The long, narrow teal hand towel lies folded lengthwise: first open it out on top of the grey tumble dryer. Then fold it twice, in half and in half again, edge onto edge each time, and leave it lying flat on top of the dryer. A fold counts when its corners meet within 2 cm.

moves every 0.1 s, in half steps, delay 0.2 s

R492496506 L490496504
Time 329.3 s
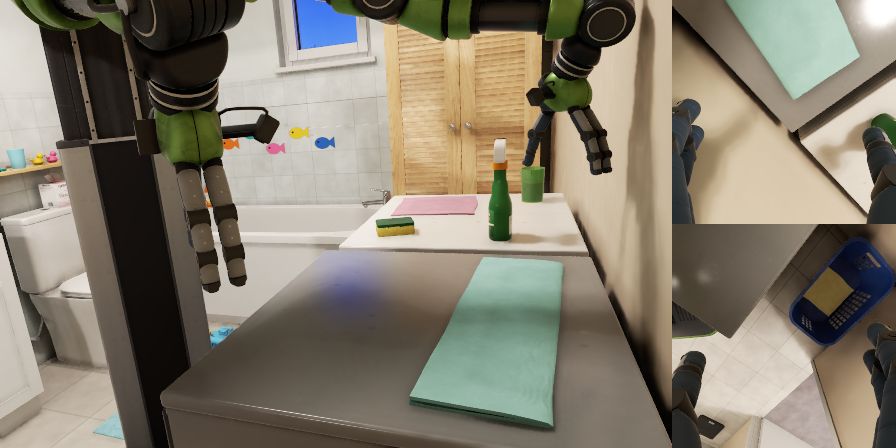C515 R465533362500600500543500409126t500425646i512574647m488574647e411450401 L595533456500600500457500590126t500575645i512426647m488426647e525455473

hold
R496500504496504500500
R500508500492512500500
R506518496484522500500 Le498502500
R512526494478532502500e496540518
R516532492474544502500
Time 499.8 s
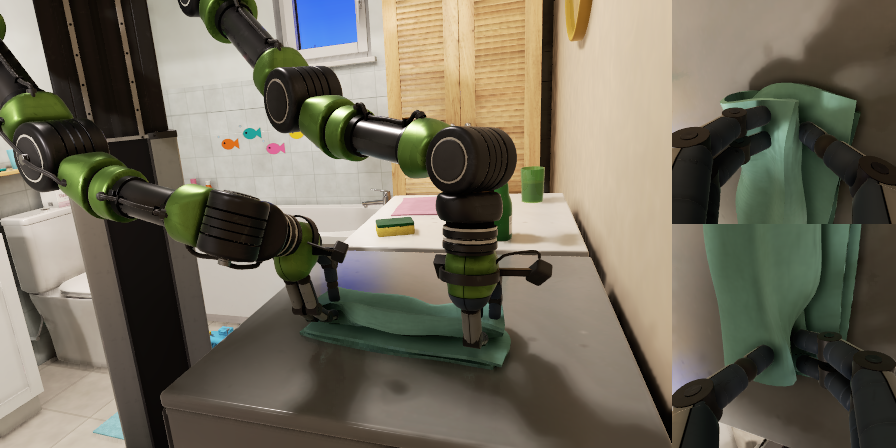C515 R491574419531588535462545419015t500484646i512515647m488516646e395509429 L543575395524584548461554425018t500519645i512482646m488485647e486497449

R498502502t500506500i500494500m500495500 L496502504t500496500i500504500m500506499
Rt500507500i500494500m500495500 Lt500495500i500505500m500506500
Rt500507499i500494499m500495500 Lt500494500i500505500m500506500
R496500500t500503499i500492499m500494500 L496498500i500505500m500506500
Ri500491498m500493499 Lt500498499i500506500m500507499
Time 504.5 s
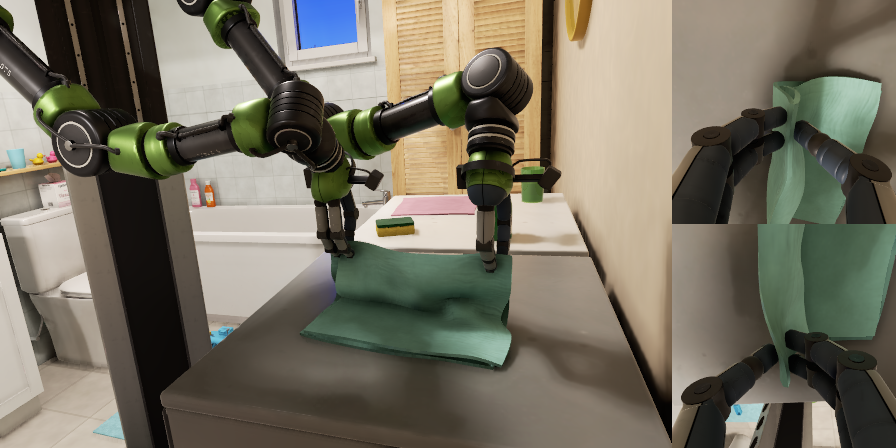C515 R497556432511598518458521412003t500488647i512508648m488508648e401508437 L549557406509598518455520413004t500515646i512494647m488494647e487510467

R463528444524492476500 L465528444534500482500
R467534448520492476500 L467532450530500482500
R472536454518492478500 L472534456526500484500
R474538460516494478500 L476534462522500488500
R478538468514494480500 L480534470518502490500
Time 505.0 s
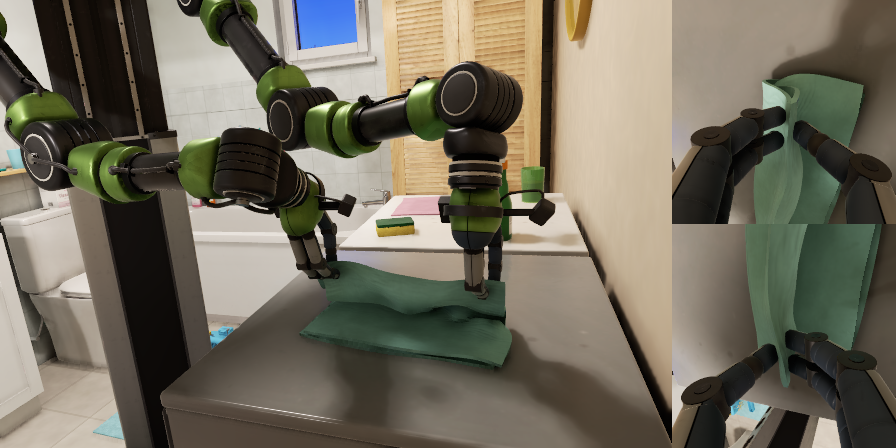C515 R491561422524591533467540415003t500487647i512508648m488508648e396509431 L543562396519590539458543420004t500514646i512493647m488493647e485504456

R482536476512494482500 L484534476512502494500
R488526486 L488524486508502496500
hold
hold
hold
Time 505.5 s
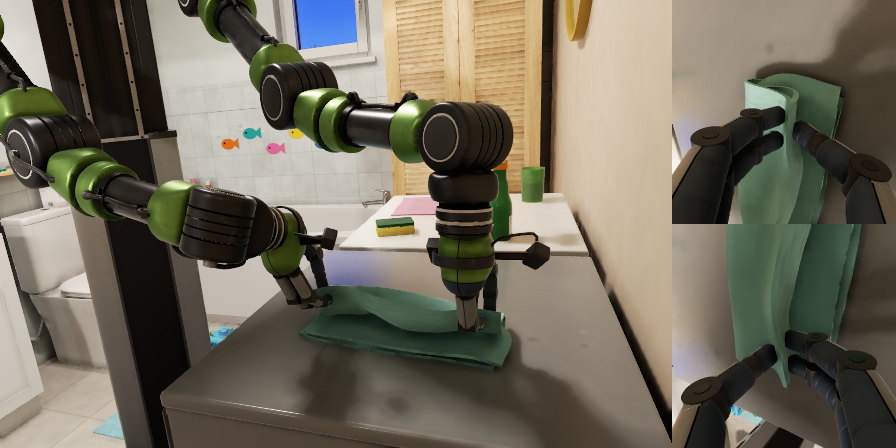C515 R488568415534584543476552418003t500487647i512507648m488508648e396507425 L540568390525583549461555426004t500514646i512493647m488493648e485495446

hold
hold
R496498500
hold
L496496502
hold
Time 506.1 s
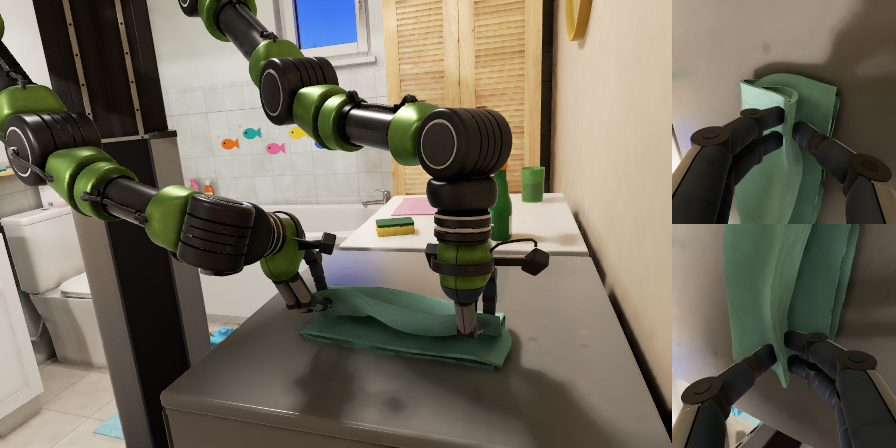C515 R488569415535583543477552418003t500487647i512507648m488508648e396506424 L540569390525583550461556427004t500514646i512493647m488493648e485494445

hold
R494504500502500498500 L494502500498500500500
R492512496 L492508498496500500500
R492518492504500496500 L492512494494500502500
R492518492504500496500 L492514494492500502500
R492512494
hold
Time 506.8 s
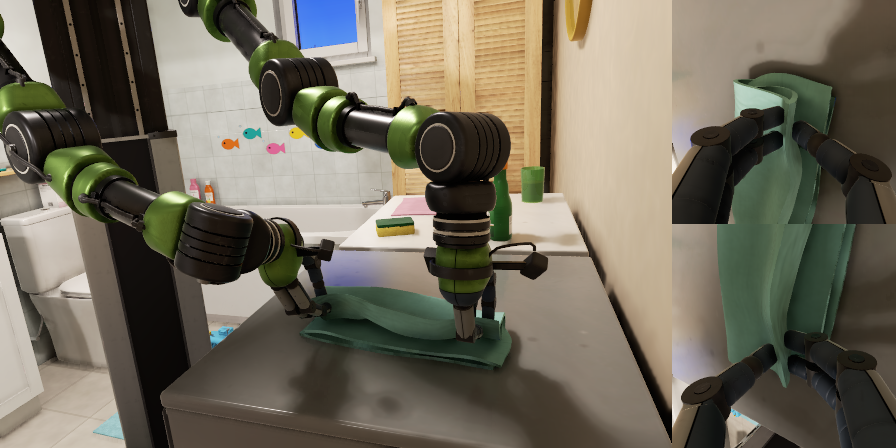C515 R487571414536582544478554419003t500487647i512507648m488508648e396505423 L539571389525584548461554426004t500514646i512493647m488493648e485494445

R494500500502500500500
R496498502 L494498502
hold
hold
hold
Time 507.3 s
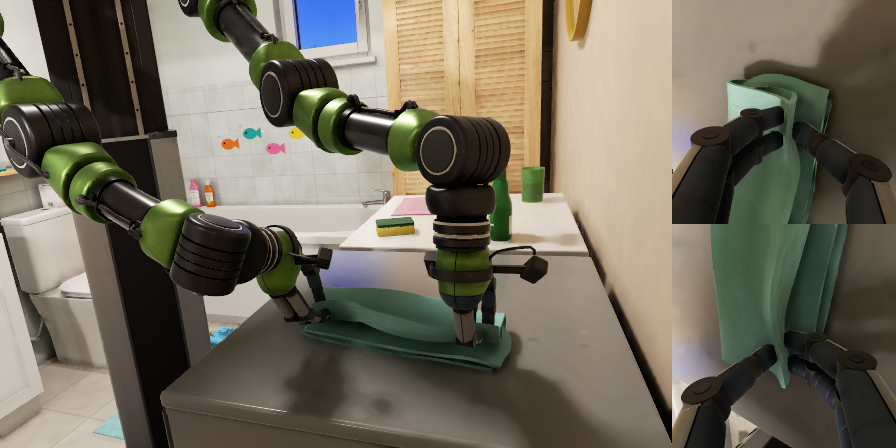C515 R487572413536581546478555420003t500487647i512507648m488508648e398503421 L539572388524585546461552424004t500514646i512493647m488493648e485494446

R496496502492502508500m500492497 L496496500498500502500t500492497i500507497
R496496500486506514500t500505497i500498498m500499498 L494498496494500504500t500497498i500501498m500501498
R494498498478506520500t500493498i500511499m500511499 L492500494484500508500t500507499i500488499m500488499
R492500494474504522500t500485498i500519499m500519499 L492502492476498512500t500514499i500480499m500481499
R492502490468502524500t500483499i500520499m500519499 L490504492468498516500t500515500i500480500m500479500
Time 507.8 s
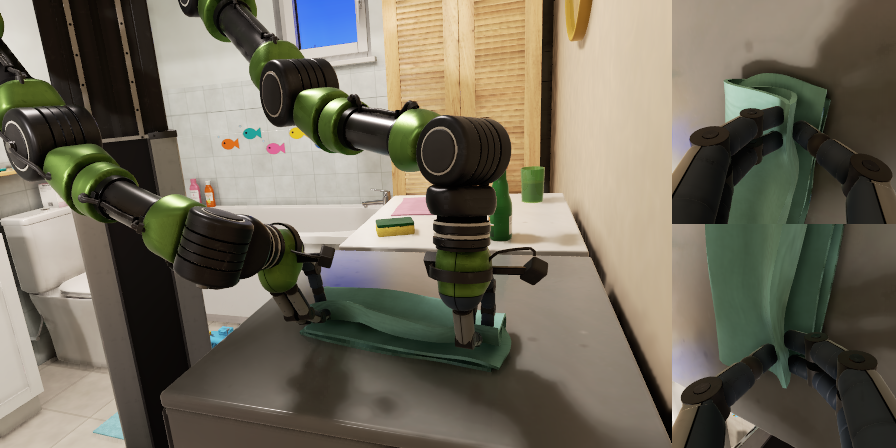C515 R487572413533584542474551418004t500487647i512508648m488509648e397504422 L538572387523586545460551424005t500514646i512492647m488492647e485494446

R492504490466500526500t500488500i500514500m500513500 L490504490464500518500i500487500m500486500
R492506492464500528500t500495500i500506500 L490506490460500520500t500504500m500494500
R494508492464500528500t500499500m500502500 L492508490460500520500
R494508494464500526500 L492508490460500518500
R494508492466502524500 L492508492464500518500
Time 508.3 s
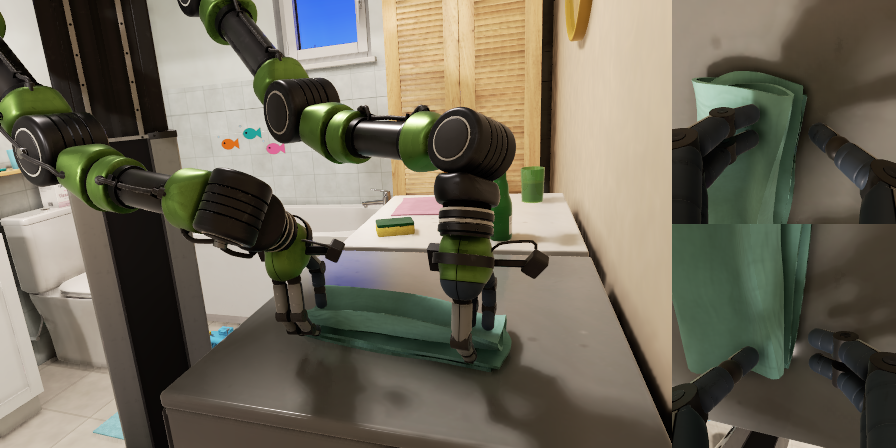C515 R485574411518596523467528410040t500471645i512528647m488528647e397507427 L537574385512596525456528415040t500529645i512472646m488472647e485501453

R494508494470500522500 L492508494468500516500
R494506494476500518500 L494506494472500514500
R496502496484500512500 L494504496
R496498496 L496498498
R496482498 L496482498
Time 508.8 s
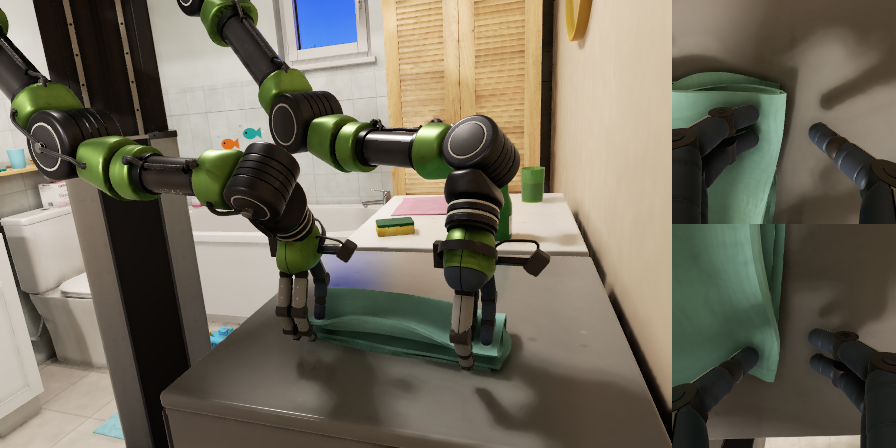C515 R484576409502600503464503407040t500471645i512528647m488528647e401506431 L536576383501600503454503411040t500529645i512472646m488472647e486506460

R496464498 L496464500498500500500
R496444502 L498442502
R500428506 L498426506
R502420514 L504418514
R506422520 L506422520
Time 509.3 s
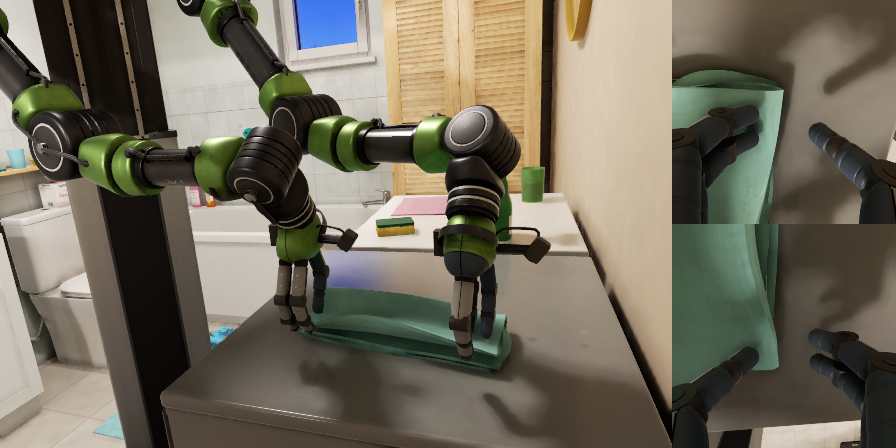C515 R484571408500600500464501407040t500471645i512528647m488528647e401506431 L536571382500600500454500411040t500529645i512472646m488472647e485508461

R504444518 L506444518
L502468512
R498486504
hold
hold
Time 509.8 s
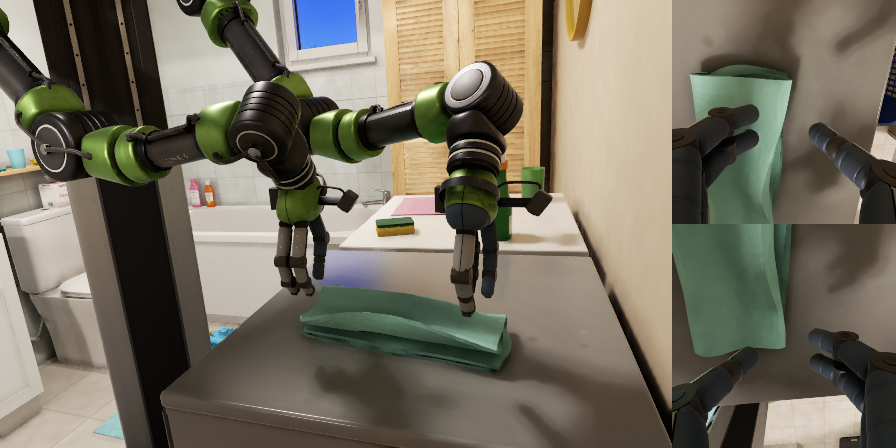C515 R485560411500600500464500407040t500471645i512528647m488528647e401507433 L537559385500600500454500411040t500529645i512472646m488472647e485509463

hold
R504500516498504498500t500496500i500505500m500504500 L486498524502500502500t500505500i500496500m500495500
R510502532496510494500t500490500i500510500m500510500 L474500546502500506500t500510500i500490500m500490500
R514504544496514492500 L465504566504500508500
R516506548496514490500 L461506574504500508500
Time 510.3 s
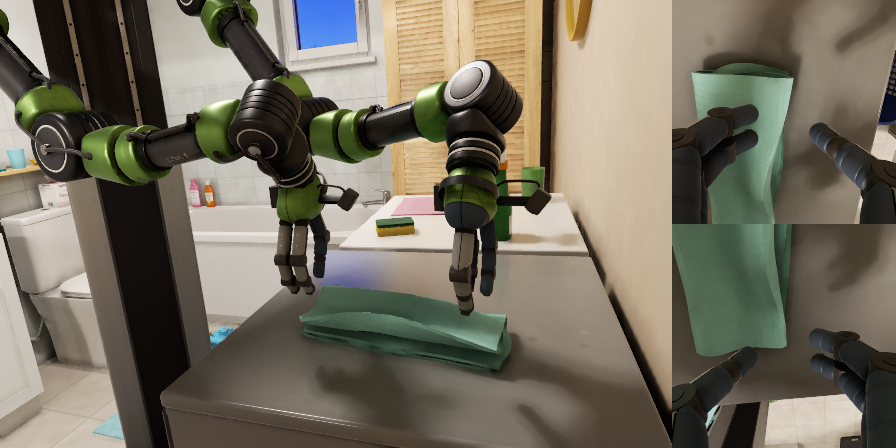C515 R486559412501600500462500407047t500467645i512531647m488532647e400507434 L536559387499600501454500411047t500533645i512469646m488469647e484510465

R516512548496512490500 L459510574504500510500
R516518546496510490500 L461516572504500510500
R514522540496506490500 L465522564506500510500
R512528534496504492500 L469528556506500508500
R510534528496502492500 L472534546504500506500
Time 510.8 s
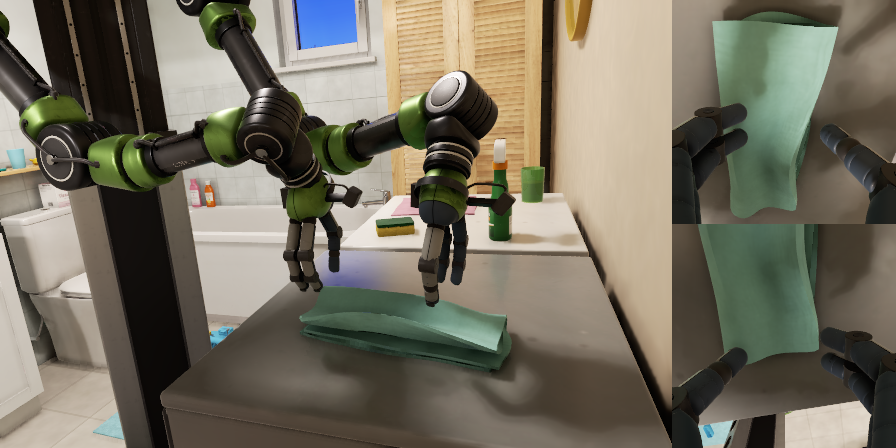C515 R490562420506600497455500411059t500461645i512537647m488538646e398511439 L529561400493600503454499411059t500539645i512462646m488463647e480517472

R506540524 L476540538504500506500
R502542516498500496500 L482540526
R500538510 L490538516
R500534504 L494536506
R498532502 L496534502
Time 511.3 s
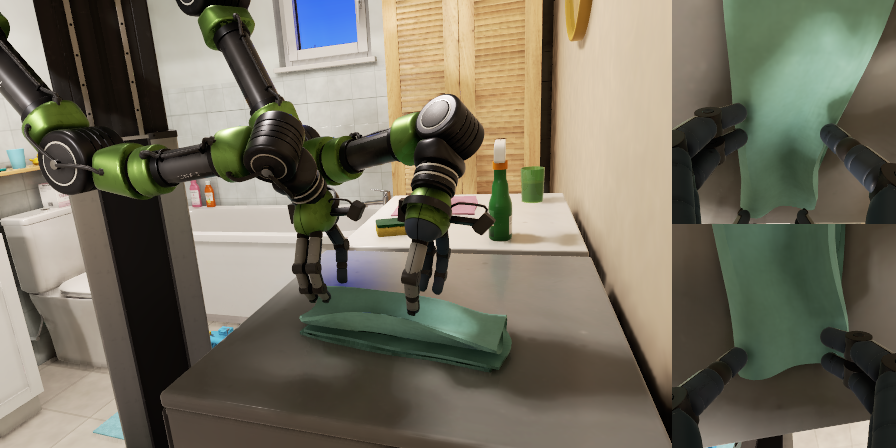C515 R492569425510599495454500411059t500461645i512537647m488538646e396513442 L525569408489599506454500411059t500539645i512462646m488463647e475521478

R498532500 L496534502
R496530500 L498530502
R496522500 L498522502
R496510500 L498510502
R498488500t500501500 L498490500
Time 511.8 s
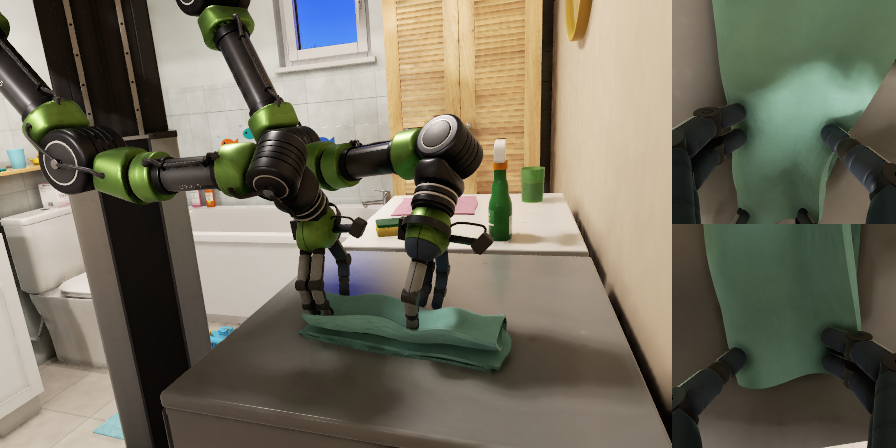C515 R492576425511599495454500411060t500460645i512538647m488538646e397513442 L525575408489599506454500411061t500540645i512461646m488462647e475522479

R500468500 L500470500t500499501i500501500
R508446496 L510448494i500502500
R516430490 L520430488
R532424478 L540424474i500501500
R542430470 L552428463
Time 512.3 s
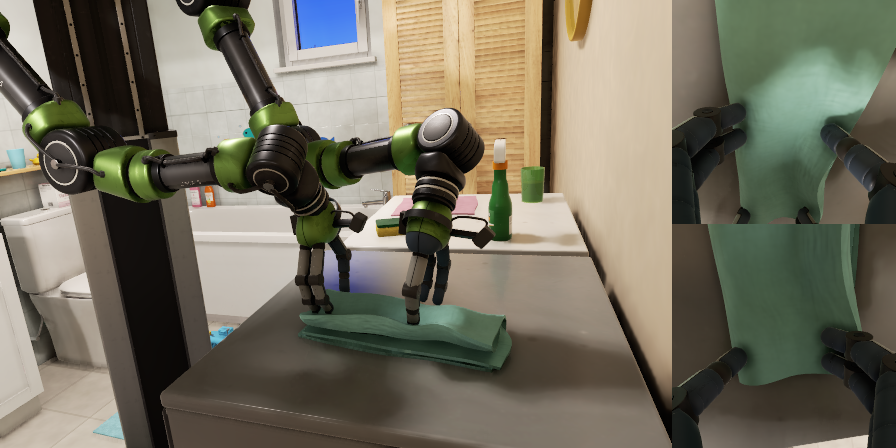C515 R493571425510599495454500411060t500461645i512538647m488538646e397513442 L525571408489599506454500411060t500539646i512462646m488462647e475521479

R536450472 L546450468
R522472482
hold
hold
L496494502
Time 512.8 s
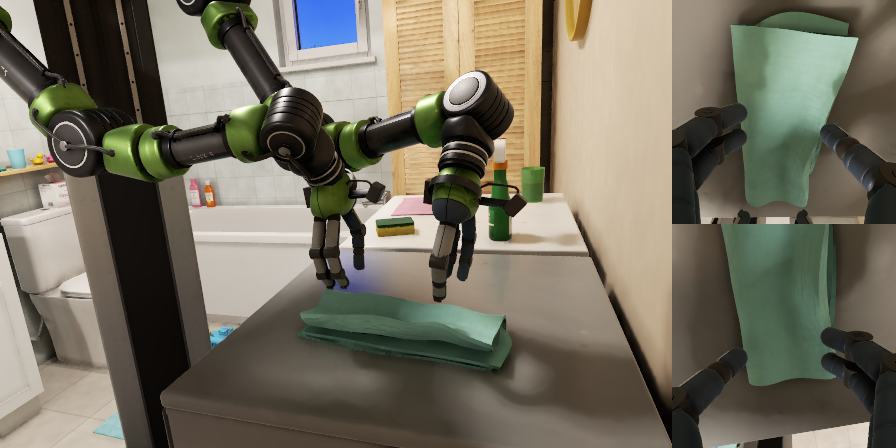C515 R499561420510599495454500411060t500461645i512538647m488538646e404506438 L533561402489599506454500411060t500539646i512462646m488462647e483515472

R496496502
hold
R496500502t500496500i500504500m500504500 L496500502t500504499i500496500m500496500
R482510510t500491500i500509500m500509500 L482508512t500509499i500491500m500491500
R464522518 L462518522498500498500
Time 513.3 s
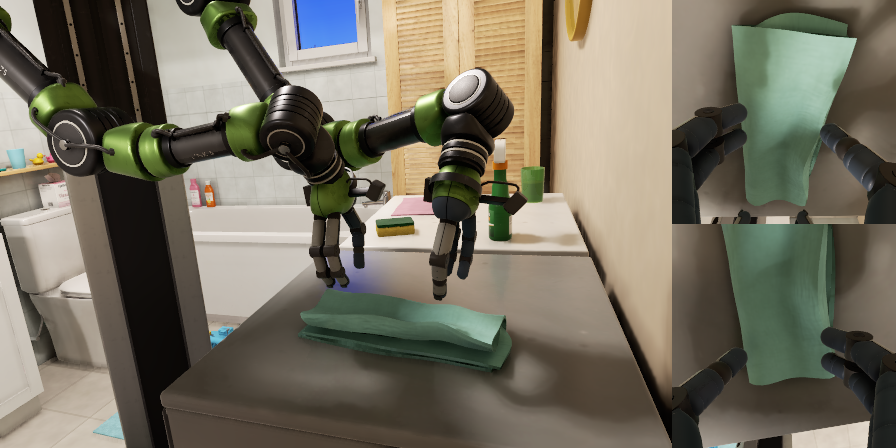C515 R499561420510599495454500411061t500460645i512538647m488539647e404506438 L533561402489599506454500411061t500539646i512462646m488462647e483515472

R452534526502500502500 L448528533t500506500
R448538527 L444534535i500497500
R458544522 L454538530500500498500
R470548514 L466542520500500498500
R484546508 L480544512
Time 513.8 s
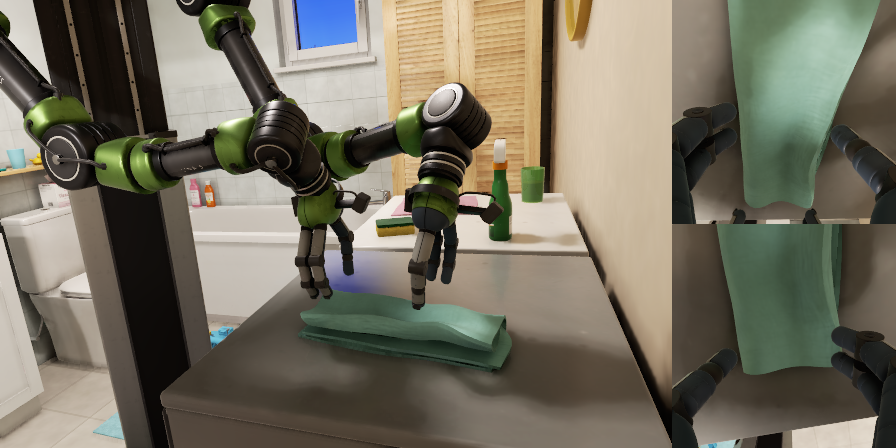C515 R493566424510599495454500411077t500452645i512546647m488547647e399511441 L526565407490599505454500411077t500548645i512454647m488453647e477520477

R492544504 L488542506
R496540502 L494540504
R496536502 L498538500
R496526502 L512528494
L528516486
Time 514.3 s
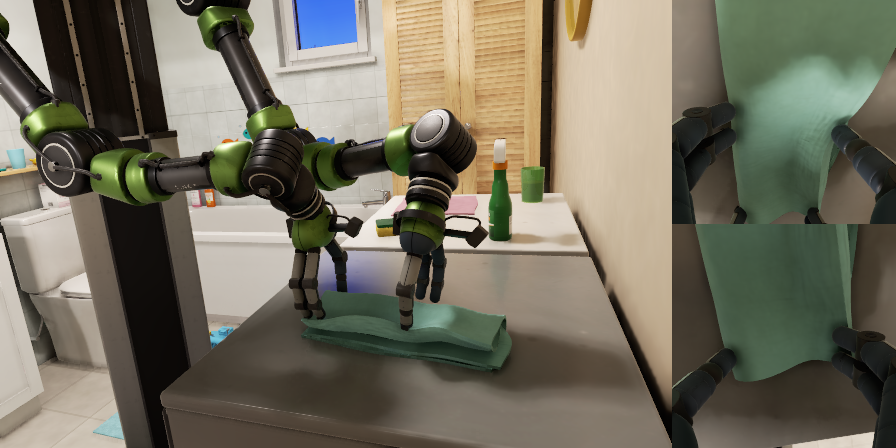C515 R490575425509599495454500411077t500452645i512547647m488547646e396514442 L523573409490599505454500411078t500548645i512453647m488453647e473523480

L542504478
L548500476
L548498476
L550498475
Ri500501500 L548496476
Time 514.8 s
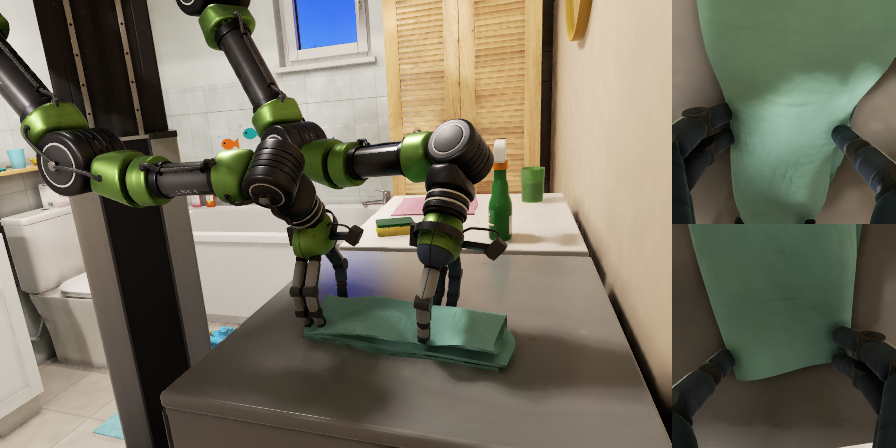C515 R490577425510599495454500411078t500452645i512547647m488547646e396514442 L530577406490599505454500411078t500548645i512453647m488453647e478520477

L550496475
L550498473t500499500
R498498500 L546498476
R500482500 L532500482
R502464498 L518504490
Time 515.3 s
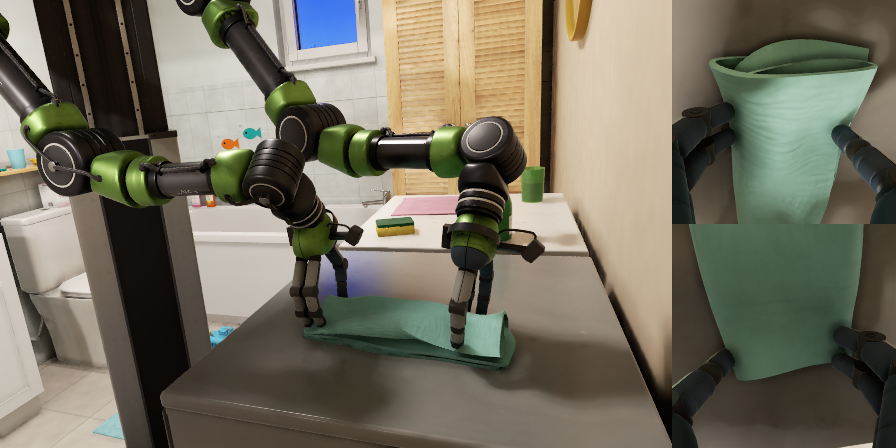C515 R490577425510599495454500411078t500452645i512547646m488547646e396514442 L540577401490599505454500411078t500548645i512453647m488453647e487512470

R514450492
R530446486
R558454473i500499500
R580470463 Li500501500
R590488459498500496500 Lt500500501
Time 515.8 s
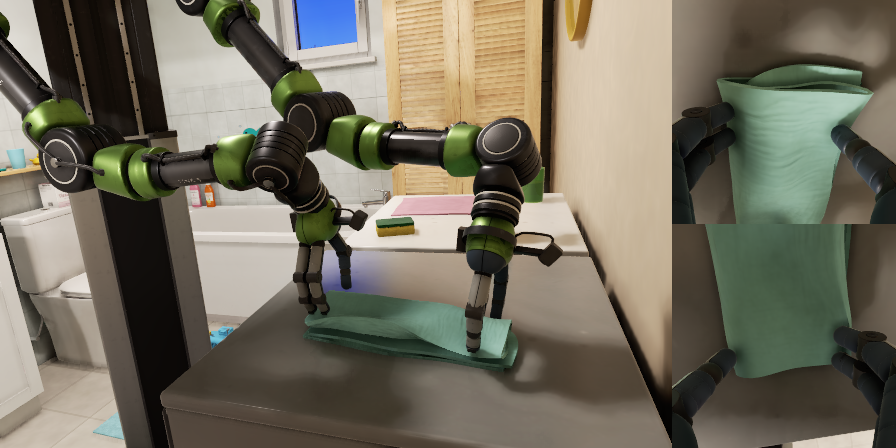C515 R493570424510599495454500411078t500452645i512548647m488547646e397512441 L543577399490599505454500411078t500548645i512453647m488453647e491507467

R584506461496500490500
R560522471492500484500
R534534482486500478500
R512540494480500486500
R500540502478502496500
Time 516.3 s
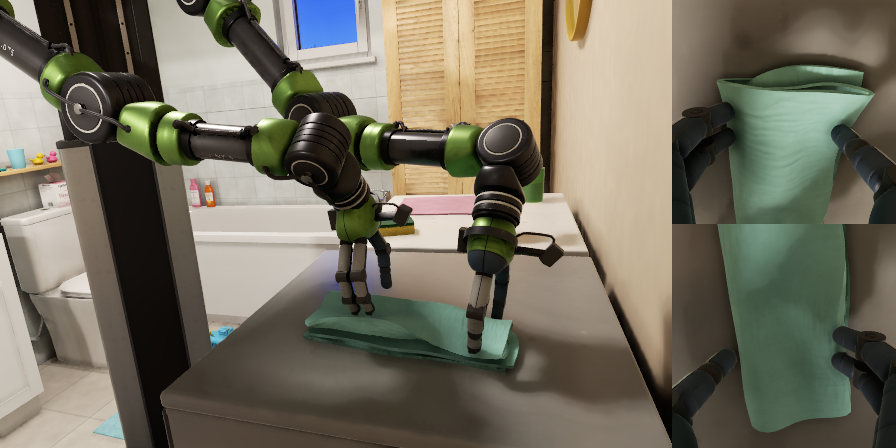C515 R509570416514599493454500411078t500452645i512547646m488547646e414494435 L543577398490599505454500411078t500548646i512453646m488453647e491507467

R486528508 Lt500500499
R470516514494502506500 L498500502
R458506518502500504500
R450500521506500506500
R448498523508500504500 Lt500499500
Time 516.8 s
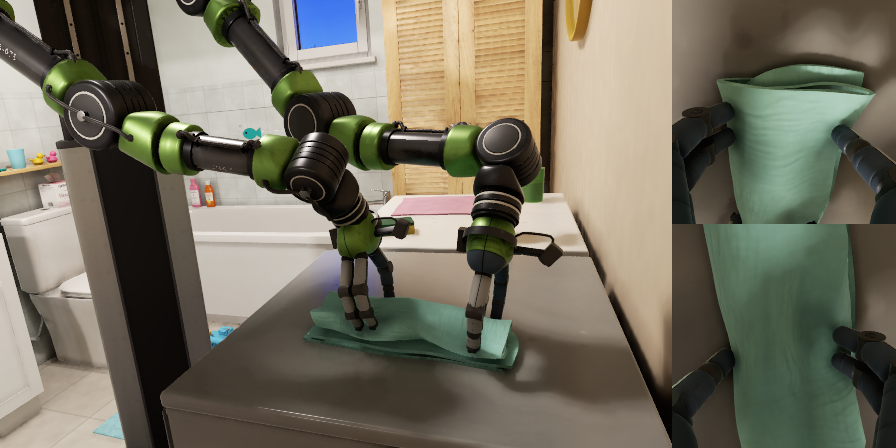C515 R508577417516597483453493412078t500452645i512547646m488547646e413496437 L543577399490599505454500411078t500549645i512453646m488453647e491507467

R450498523510500506500
R450498523510500506500
R452500522508500506500
R452500522508500504500
R452498522508500504500
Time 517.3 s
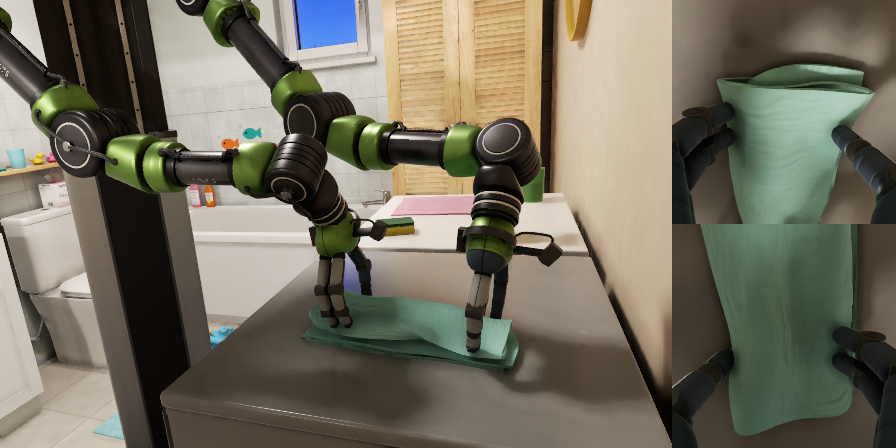C515 R499576421513599489454496411078t500452645i512547646m488547646e404507440 L543577399490599505454500411078t500548645i512453646m488453647e491507467

R450498523508500504500
R452496520508500506500 L496496502t500499501
R464486516506500504500 L498484502
R478472508 L498470500
R490452500504500504500 L496448496498500496500
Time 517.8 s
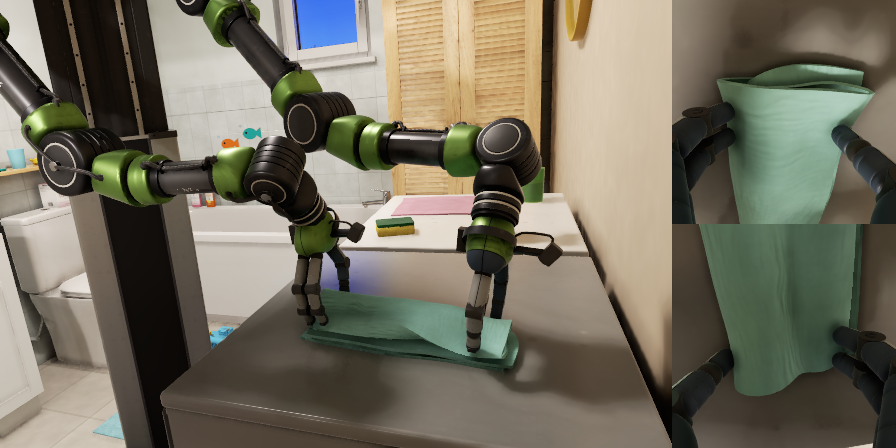C515 R490576425510599494454499411078t500452645i512547646m488547646e396514442 L543577399490599505454500411078t500548645i512453646m488453647e491507467

R498432490504500506500 L496426488496500492500
R504412478506500510500 L492408478494500490500
R506400466506500512500 L488398468494500490500t500501499
R504402460506500512500 L486398464494500490500
R502410460506500512500 L488410466496500490500
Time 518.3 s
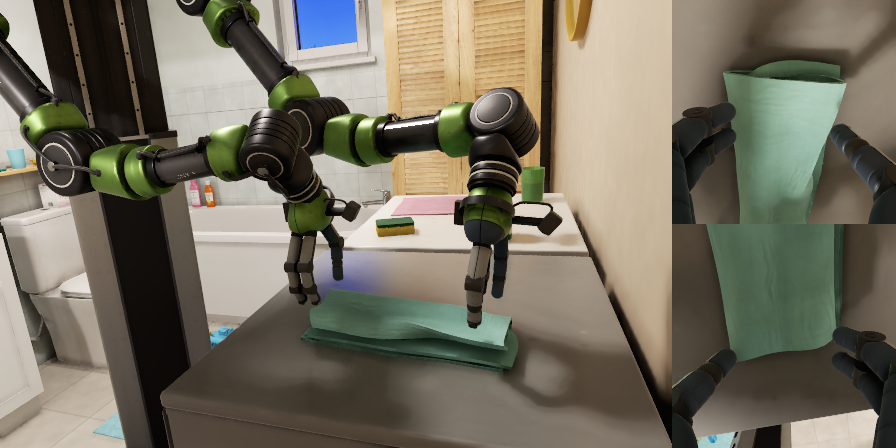C515 R489566424506600497454500411078t500452645i512547646m488547646e396513441 L543566397494600503454500411077t500547646i512453647m488453647e489509468

R500438472 L492436476496500492500
hold
hold
hold
hold
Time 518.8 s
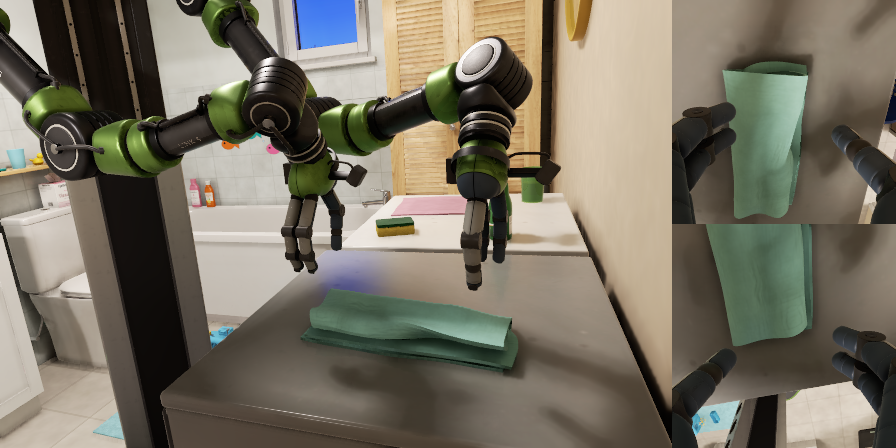C515 R490552418500600500454500411078t500452645i512547646m488547646e402507436 L542552391499600500454500411078t500548645i512453647m488453647e488509466

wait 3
L496498500
hold
hold
R496510496504498496500t500509500i500491500m500491500 L502512508
R496524490508496492500t500512500i500488500m500488500 L506524514
R494536486512496490500t500512500i500488500m500488500 L510536522
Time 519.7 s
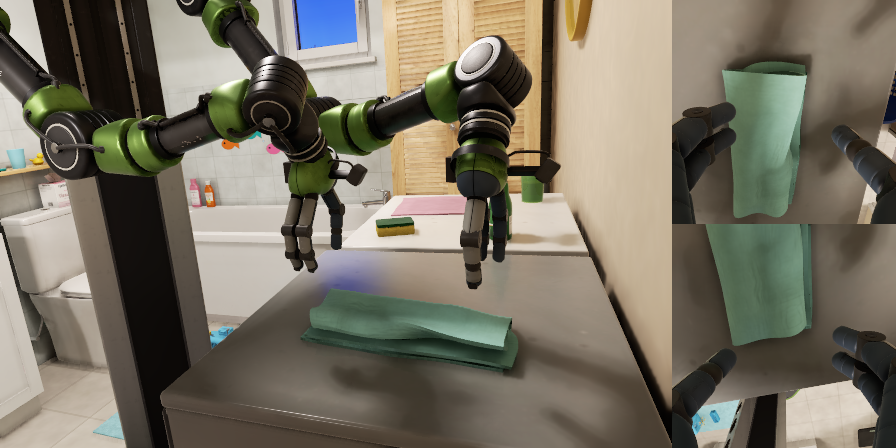C515 R490552418500600500454500411078t500452645i512547647m488547646e402507436 L542552391499600500454500411078t500548645i512453647m488453647e488509466

R494540486514496488500t500512500i500488500m500488500 L510540522
R494542486514496488500t500502500i500498500m500498500 L508542524
R494542486514496486500t500506499i500496499m500495499 L508542522
R494542486512496488500t500501500i500499500m500499500 L508542522
R494544488512496488500t500504500i500497500m500497500 L508544520
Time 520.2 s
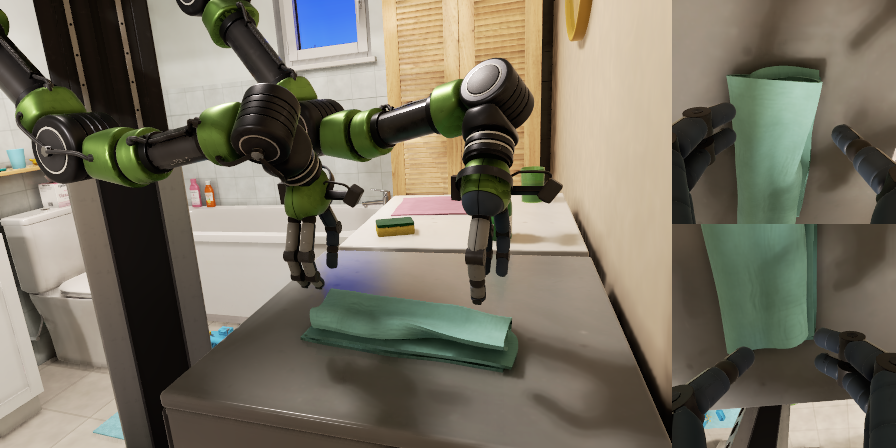C515 R490559415507599508457510410049t500466645i512533647m488533647e400507434 L544559394499600500454500411078t500548645i512453647m488453647e488510468

R496544490510496490500 L506546518
R496544492 L504546512
R498538494t500505499i500496500m500496500 L500540508
R496534498502500498500t500501500i500499500m500499500 L498536504
R496530500t500504499i500497499m500497499 L498530504
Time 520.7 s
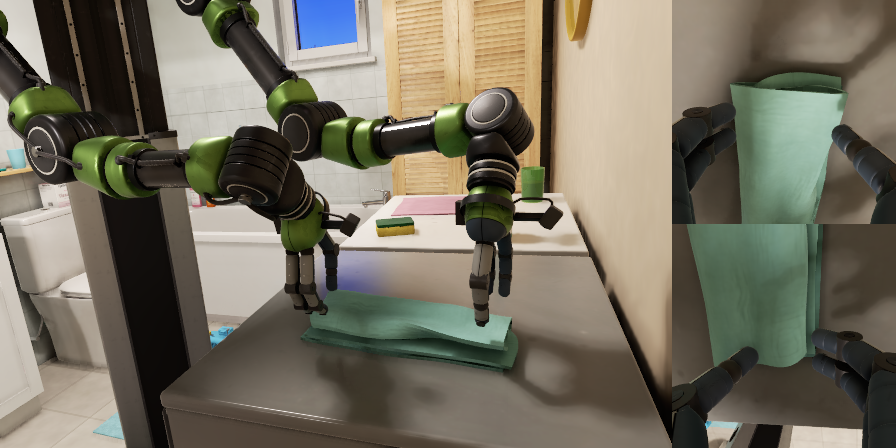C515 R489568413513598515460519410042t500470645i512530646m488530646e399507431 L546568398499600500454500411078t500548645i512453647m488453647e488511470

R496528502t500498500i500499500m500499500 L498530502
R496526502 L498528502
R496524502t500498501i500500501m500500501 L496526502
R498518502 L496518502
hold
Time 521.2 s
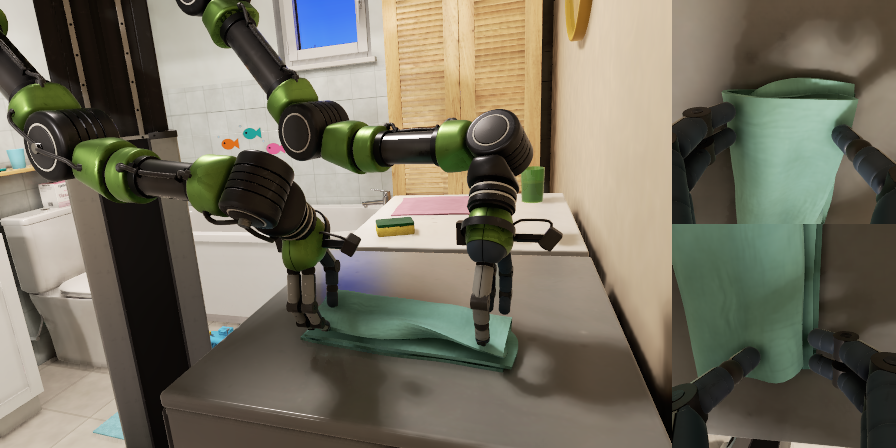C515 R489574413513598516460520410039t500471645i512528646m488528646e400506430 L546575398499600500454500411078t500548645i512453647m488453647e488511470

hold
hold
hold
R496498502502500496500t500504500i500495500m500495500 Lt500499501
R498498504t500505500
R498498504506500492500t500505500i500494500m500495500
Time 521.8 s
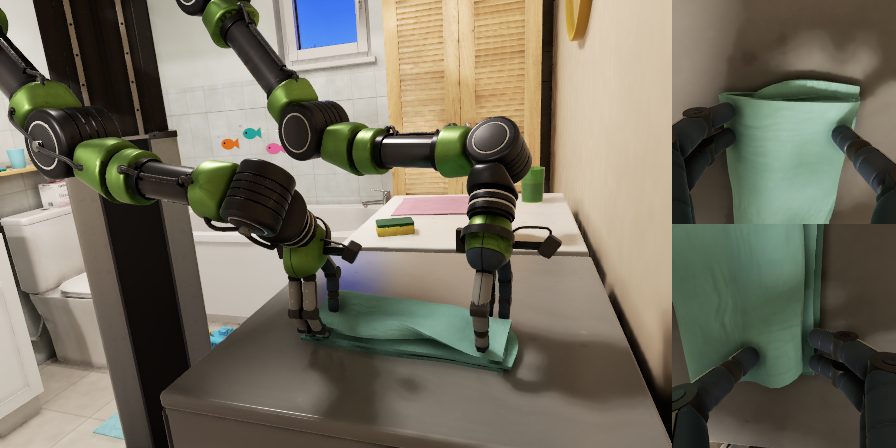C515 R489576413514598516460520410039t500471646i512528647m488528647e401505429 L546577398499600500454500411078t500548645i512453647m488453647e488511470

R500498506508500492500t500505500i500494500m500494500
R500498508510500490500t500505500i500494500m500494500
R500498508510500490500t500505500i500494500m500494500
R498498508510500488500t500506500i500494500m500494500
R498498508512500486500t500506500i500494500m500494500
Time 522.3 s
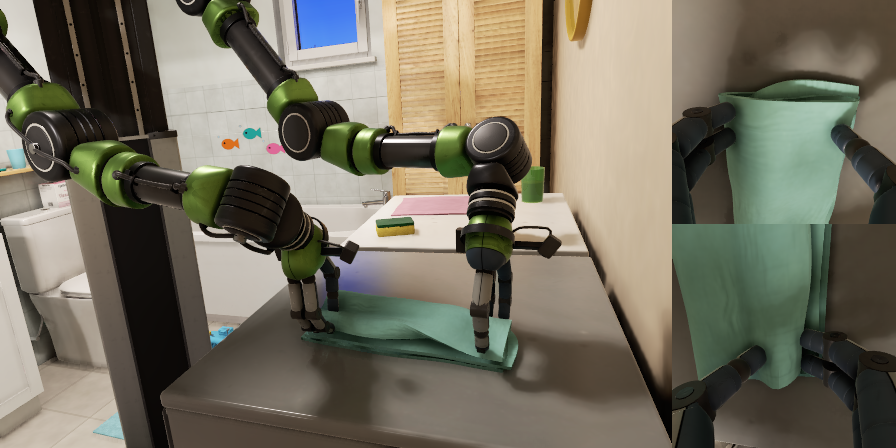C515 R490576414518596520462526411024t500478646i512519647m488520647e400506429 L546577398499600500454499411078t500548646i512453647m488453647e488511470

R498498508512500486500t500506500i500493500m500494500 Lt500500499
R500498508514500486500t500506499i500493499m500494499
R500498508516500488500t500506499i500492499m500493499
R500498508516500490500t500506499i500492499m500493499
R500496506514500492500t500506500i500493499
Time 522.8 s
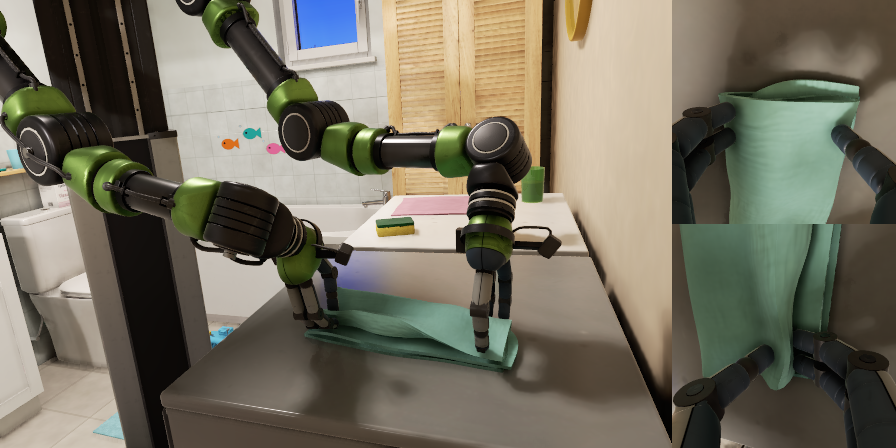C515 R491576416527592529465538414010t500485646i512513648m488512647e398507428 L546577398499600500454499411078t500548645i512453647m488453647e488511470

R498496506510500494500t500501500i500492499m500494500 L498498500
R498496504i500492499m500493499
Ri500492499m500492499
Ri500492499m500492499 Lt500500501
Rt500506498i500496498m500496498
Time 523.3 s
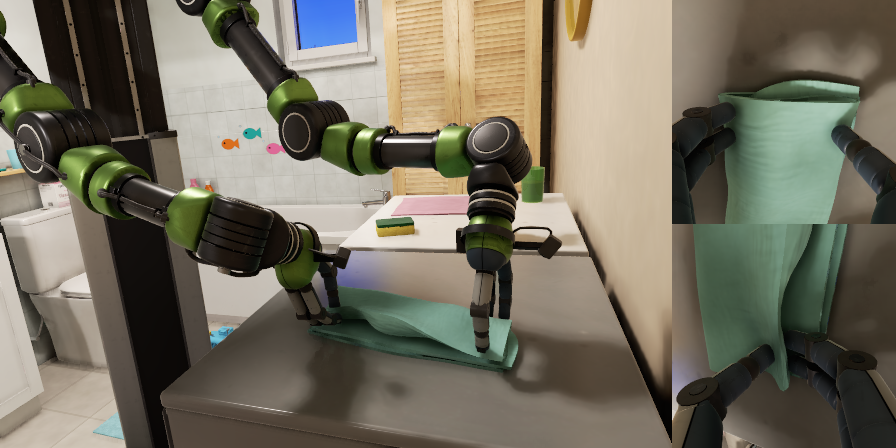C515 R491576417531589535466544417006t500484647i512507648m488508648e398506426 L546577398499600500454500411078t500548645i512453647m488453647e488511469

Rt500511496i500493496m500494496
Rt500513496i500492496m500493496
Rt500512496
Ri500492497
R496486502502498498500
R494474500504498496500
R490470496506496494500
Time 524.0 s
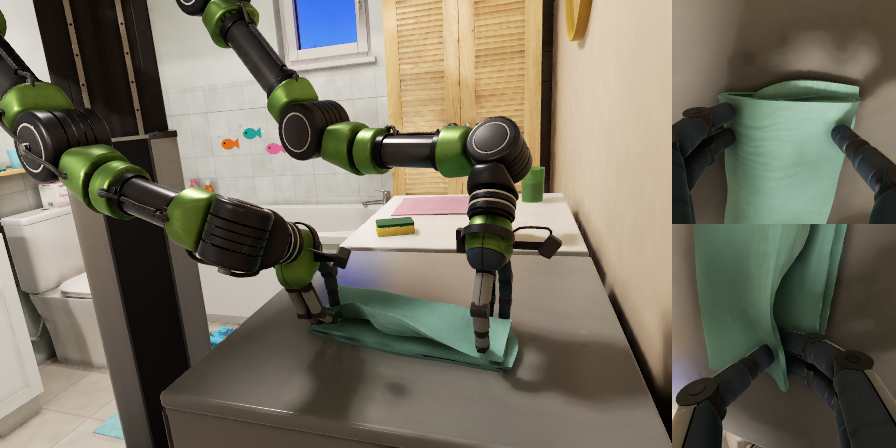C515 R491576417531588535466545417004t500485647i512506648m488507648e398506426 L546577398499600500454499411078t500548646i512453647m488453647e488511469

R486474490506494492500
R482484486506492492500
R480490482 Lt500499499
R484494486
R488496492502498498500
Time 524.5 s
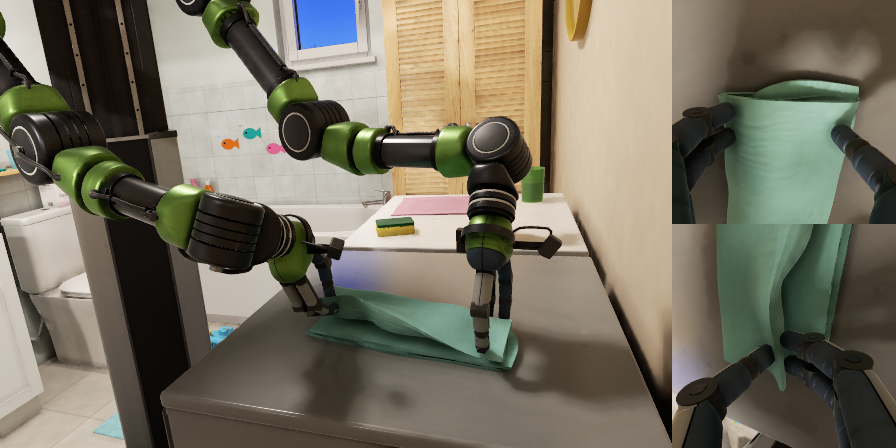C515 R489571415534585540472549418003t500485647i512506648m488506647e397506425 L546577398499600500454499411078t500548646i512453647m488453647e488511469

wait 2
Lt500500501
hold
Lt500500501
R496500500496500506500t500505497i500499498m500500499
R496504498492502512500t500494499i500512499m500513500
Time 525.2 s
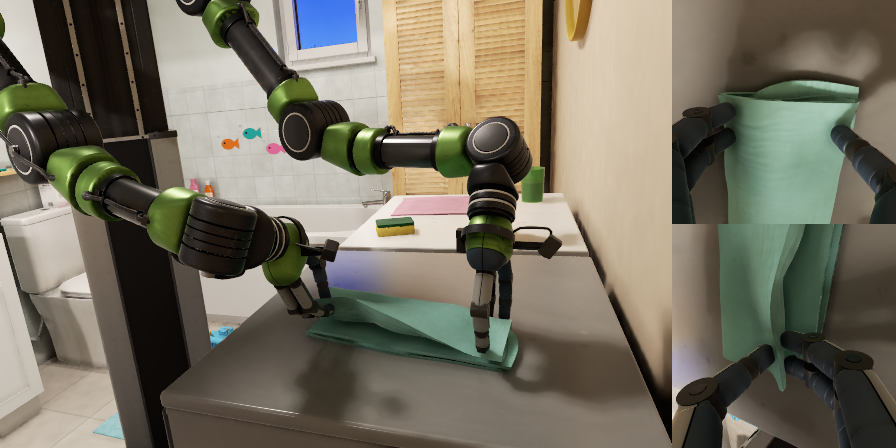C515 R488571414534585541473550418003t500485647i512506648m488506647e396506424 L546577398499600500454499411078t500548646i512453647m488453647e488511469

R494506496484502516500t500487499i500521499m500520500 Lt500501500
R494508494480502518500t500485500i500521499m500522500
R494508494472500522500t500490500m500514500
R494508494468500524500i500506500
R496508494466500526500i500502500 Lt500500499
